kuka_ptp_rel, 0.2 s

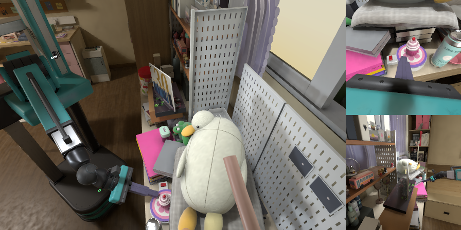R joints 13 70 74 60 -45 -74, 776 -4 834, 68 47 -57, 48 -86 -14, 0. Torso joints 665. Camera 1063 -222 1565, -46 59 -66, 81 59 -4

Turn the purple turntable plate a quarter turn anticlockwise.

PTP_REL {A1 1.18, A2 0.19, A3 5.5, A4 0.00, A5 -1.06, A6 -0.55}
